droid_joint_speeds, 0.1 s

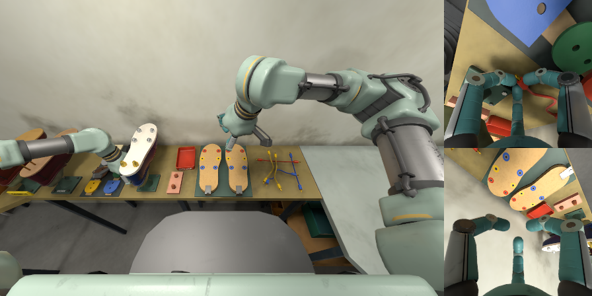R joints 95 25 -78 124 115 -112 28, 453 -29 243, 36 18 -92, -28 96 8, 29, tips 0 -23 133, 19 12 133, -19 12 133. L joints 92 64 -120 99 114 -66 -63, 442 376 2, 0 -17 -99, 37 91 -16, 11, tips 0 18 131, 9 -5 133, -10 -7 134. Torso joints 372. Base. Head 0 49. Camera 104 0 584, 66 0 -75, 0 -100 0

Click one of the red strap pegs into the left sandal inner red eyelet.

[-0.06, 0.04, 0.02, 0.04, -0.07, 0.00, -0.07, 0.79, 0.000, 0.000, 0.000, 0.000, 0.000, 0.000, 0.000, 0.000, 0.000, 0.23, 0.51, 0.18, 0.23, -0.05, -0.01, -0.14, 1.00, 0.000, -0.027, -0.009, -0.029, 0.020, -0.013, -0.001, 0.000, -0.017, 0.000, 0.000, 0.000, 0.00, 0.00, 0.00]
